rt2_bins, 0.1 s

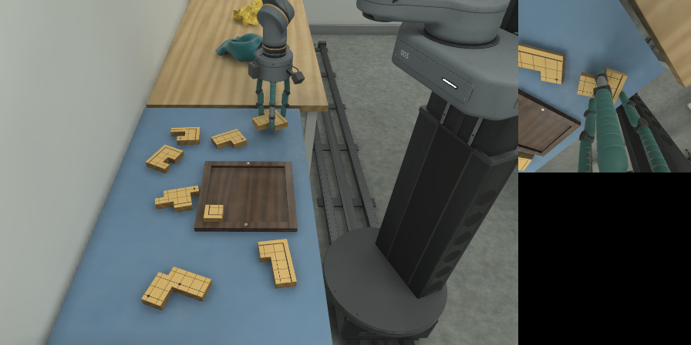R 323 -318 57, 0 0 -100, -41 -91 0, 61. Base. Camera 713 562 694, -27 -69 -67, -93 37 1

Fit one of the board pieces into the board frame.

0 141 140 128 128 128 167 153 128 128 128
